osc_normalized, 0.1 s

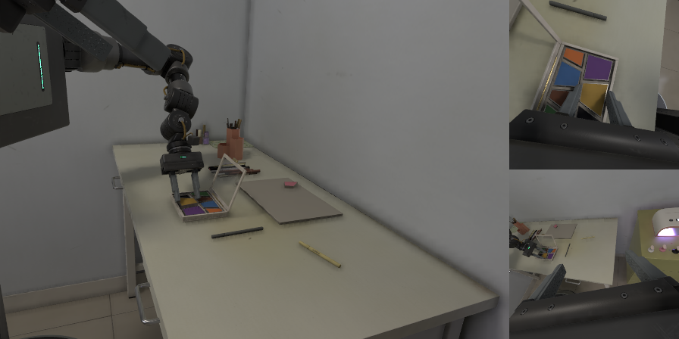R 502 -362 417, 57 60 -56, 73 -69 -1, 110. L 420 224 34, 29 -48 -83, -86 -51 -1, 45. Camera 652 -715 420, -5 95 -30, 100 7 6

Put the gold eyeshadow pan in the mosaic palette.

[0.000, 0.000, 0.000, 0.000, 0.000, 0.000, -1.00, 0.000, 0.000, 0.000, 0.000, 0.000, 0.000, -0.09]
